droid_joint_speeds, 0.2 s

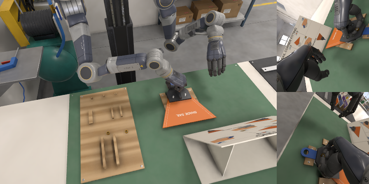R joints -10 49 -60 78 45 -67 -4, 397 203 11, -1 0 -100, 26 97 0, 1, tips 17 36 106, 18 60 108, 6 43 64, -10 40 58, -22 40 52. L joints 89 20 -43 120 54 -92 -56, 400 377 96, 33 18 -93, -83 52 -20, 30, tips 15 -24 125, 21 -69 126, 4 -69 125, -12 -70 122, -27 -72 109. Torso joints 626. Base. Camera 909 -79 699, -61 11 -78, 22 98 -3

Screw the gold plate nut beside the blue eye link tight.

[0.01, 0.13, 0.04, -0.27, 0.65, 0.03, -0.96, 0.97, -0.001, -0.019, 0.006, -0.001, 0.022, 0.002, 0.000, 0.000, 0.000, 0.000, 0.000, 0.000, 0.000, 0.000, 0.000, -0.01, 0.00, 0.00, 0.00, 0.00, 0.00, 0.00, 0.69, 0.000, 0.000, 0.000, 0.000, 0.000, 0.000, 0.000, 0.000, 0.000, 0.000, 0.000, 0.000, 0.000, 0.000, 0.000, 0.000, 0.000, 0.000, 0.00]
